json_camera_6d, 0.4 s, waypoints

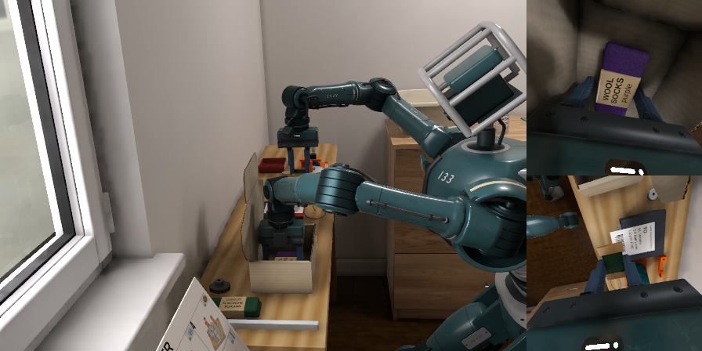R 104 -15 1566, 7 95 31, -99 2 15, 31. L 52 231 1406, 7 95 32, 99 -2 -14, 71. Base. Camera 1484, -7 -95 -32
{"right": {"position": [0.104, -0.015, 1.566], "rotation": [-0.135, 0.318, -0.938, -0.988, 0.023, 0.150], "gripper": 0.031}, "left": {"position": [0.052, 0.231, 1.406], "rotation": [0.128, -0.326, 0.937, 0.989, -0.022, -0.143], "gripper": 0.071}, "base": [0.000, 0.000, 0.000]}

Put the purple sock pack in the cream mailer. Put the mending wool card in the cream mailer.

{"right": {"position": [0.103, -0.014, 1.566], "rotation": [-0.136, 0.318, -0.938, -0.988, 0.023, 0.151], "gripper": 0.022}, "left": {"position": [0.050, 0.206, 1.389], "rotation": [0.055, -0.328, 0.943, 0.998, -0.017, -0.064], "gripper": 0.071}, "base": [0.000, 0.000, 0.000]}
